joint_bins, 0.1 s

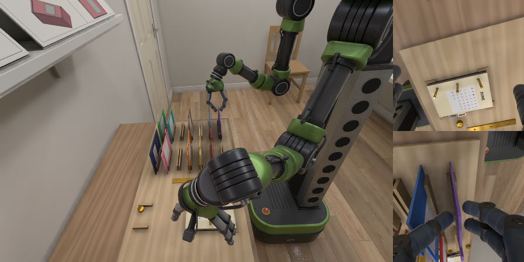R joints -10 -5 131 15 -87 -157, 430 -66 912, -11 44 -89, -99 -4 10, 11, tips 0 -15 145, 12 13 146, -12 13 146. L joints 44 31 94 37 -103 132, 526 558 963, 0 -2 -100, 94 -35 0, 126, tips 0 75 145, 12 -74 147, -12 -74 147. Torso joints 583. Base. Camera 505 800 1452, 4 -79 -62, -100 0 -7

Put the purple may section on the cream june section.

128 128 128 128 128 128 23 128 128 128 128 128 128 128 128 128 128 128 128 128 128 128 255 128 128 128 128 128 128 128 128 128 128 128 128 128
